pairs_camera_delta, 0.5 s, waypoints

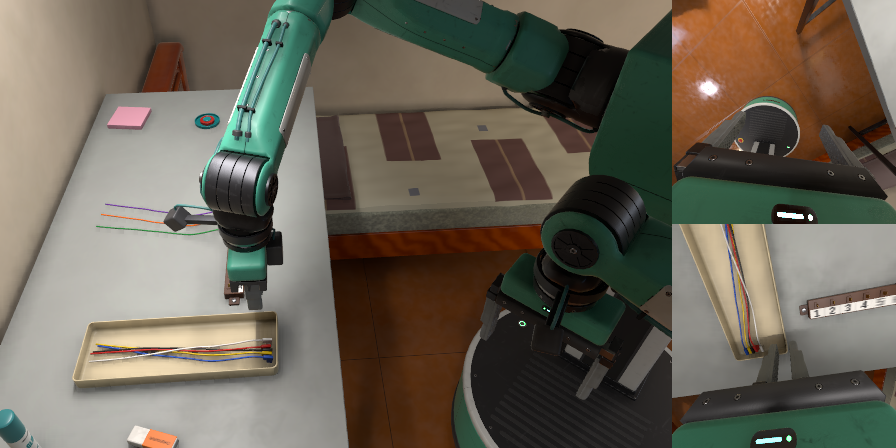R -118 104 818, -1 73 69, -8 -68 72, 16. L 229 152 646, 0 73 69, -76 -45 47, 110. Camera 702, 1 -73 -69

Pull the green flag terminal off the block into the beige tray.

R: position x=-60 y=-112 z=+126 rotation rx=+0.3 ry=+0.1 rz=-0.2 | L: position x=+0 y=+0 z=+0 rotation rx=+0.0 ry=-0.1 rz=+0.0
